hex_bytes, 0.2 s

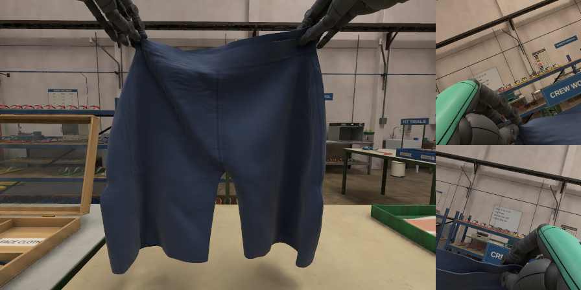R 167 -174 386, -52 57 64, -1 -75 66, 0, tips 14 45 123, 22 55 126, 4 55 126, -12 47 121, -27 49 110. L -162 -175 380, 35 62 70, -1 75 -66, 0, tips 17 -46 122, 26 -56 126, 4 -52 125, -12 -48 122, -27 -50 109. Base. Head 0 -14. Camera 364, 0 10 100, 100 -1 0

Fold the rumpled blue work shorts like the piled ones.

800800800800800800FFF800800800800800800800800800800800800800800800807800800800800800FFF80080080080080080080080080080080080080080080077C5FC7FE800800
